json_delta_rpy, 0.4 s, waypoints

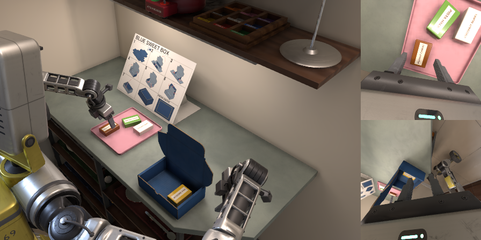R 439 -332 160, -2 42 -91, -70 -66 -29, 40. L 468 322 65, 25 11 -96, 10 -99 -9, 70. Base. Camera -79 -704 983, 54 56 -63, 72 -69 0

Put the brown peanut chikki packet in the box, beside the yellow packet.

{"right": {"position": {"x": -0.2, "y": -0.1, "z": 0.1}}, "left": {"position": {"x": 8.4, "y": 3.4, "z": -41.7}, "rotation": {"roll": 0.0, "pitch": -0.1, "yaw": -0.6}}, "base": {"forward": 0.0, "left": -0.1, "turn_left": 0.0}}
